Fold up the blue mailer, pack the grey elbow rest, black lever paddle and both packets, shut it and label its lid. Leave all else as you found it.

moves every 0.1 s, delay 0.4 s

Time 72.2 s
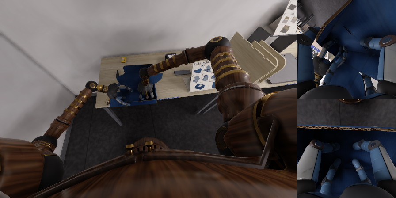C560 R495697374500600500420500560061t500460679i540499678m500541678r461499678e584575364 L455685370580558514442581495105t500565676i602501679m500441679r412498677e364642261

Rt500510496i486501495m500486495r514501495 L499507498
Rt500509497 L495501498497502499500
Rt500506499i496500499m500496499r504500499 L489496497496505501500
Rt500492505i513500505m500512506r487500505 L480498497496504504500
Rt500488507i515500506m500516507r484500506 L474501497498501507500e486483504
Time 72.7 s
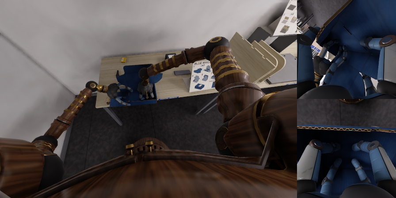C560 R495698374501600499420501560054t500462677i533500677m500535676r467500676e584575364 L455685370580558515442581495105t500565676i602501679m500441679r412498677e364642262

Rt500486507i517500506m500518507r482501506 L481503498499500505500t500492501
Rt500486506i515500505m500517506r484501505 L491504499r506500500
Rt500485505i514500504m500516505r486501504
Rt500485505i513500504m500515505r487501504
R501500500t500485504m500515505r488501504 L501499499500500500500r504501500
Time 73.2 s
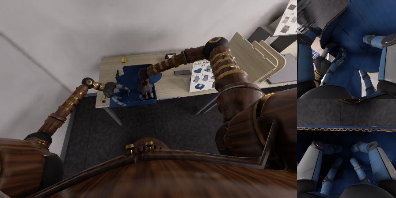C560 R494698374501600500420501560047t500467677i534500677m500534676r466499677e584576364 L447684368576564508436577495115t500576677i602501679m500441679r413495677e359635265

Rt500486504i510501504
Ri503501502
R502503498t500497501i499501500m500507502r498501501
Rt500499500i497501499m500505501r500500501
R502505498t500502499i496500499m500503501r502500500 L498500499500500502500
